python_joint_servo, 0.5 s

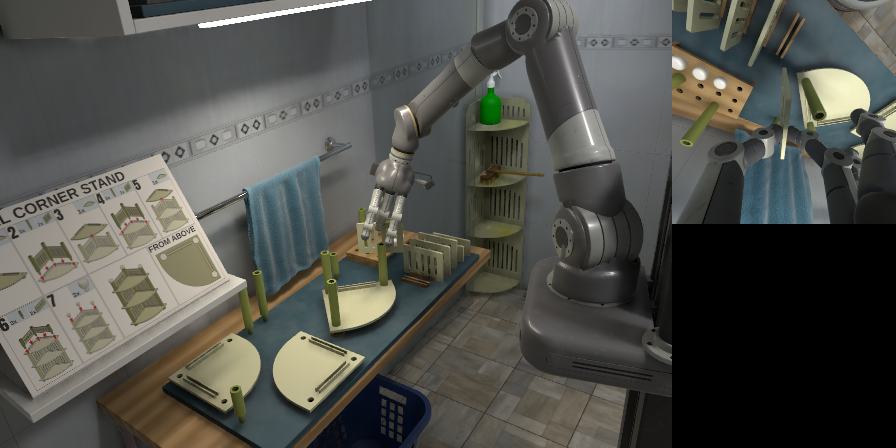R joints 58 26 27 106 -4 45 -158, 564 -272 201, 31 13 -94, -27 96 5, 0, tips 0 -12 175, 30 95 175, 0 11 177, -30 98 175. Torso joints 711. Base. Camera 100 949 802, 40 -82 -42, -91 -40 -9
arm.servo_j([1.016, 0.461, 0.466, 1.859, -0.062, 0.793, -2.758])
arm.gripper.move(0.000)
arm.move_thumb(0.000, -0.012, 0.175)
arm.move_index(0.030, 0.095, 0.175)
arm.move_middle(0.000, 0.011, 0.177)
arm.move_ring(-0.030, 0.098, 0.175)
torso.move(0.711)
base.move(0.000, 0.000, 0.000)

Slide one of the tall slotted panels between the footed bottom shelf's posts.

arm.servo_j([0.949, 0.629, 0.570, 1.746, -0.207, 0.830, -2.817])
arm.move_thumb(0.000, 0.006, 0.167)
arm.move_middle(0.000, -0.017, 0.163)
arm.move_ring(-0.030, 0.099, 0.175)
